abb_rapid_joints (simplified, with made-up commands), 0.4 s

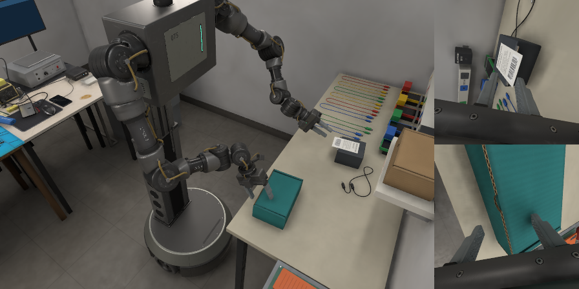R joints 19 10 -69 88 30 -74 -53, 471 -47 66, 50 -3 -86, 86 5 50, 80. L joints 34 48 -92 80 39 -31 -16, 590 412 118, 90 8 -42, -42 -4 -91, 30. Torso joints 930. Base. Camera 712 -728 997, -40 62 -68, 85 53 -2
T_ROB_R: MoveAbsJ [18.6,9.6,-68.6,87.8,29.9,-74.0,-53.0], v10, fine, tool0;
T_ROB_R: g_MoveTo 79.7;
T_ROB_L: MoveAbsJ [34.0,48.4,-92.4,79.9,39.1,-31.2,-15.5], v10, fine, tool0;
T_ROB_L: g_MoveTo 30.1;
Set_torso [929.6];
Set_base [0.0,0.0,0.0];

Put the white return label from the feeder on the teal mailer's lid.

T_ROB_R: MoveAbsJ [21.5,17.1,-69.6,100.2,31.9,-78.1,-53.7], v200, fine, tool0;
T_ROB_R: g_MoveTo 37.2;
T_ROB_L: MoveAbsJ [34.5,42.6,-90.9,66.8,34.8,-24.9,-10.8], v150, fine, tool0;
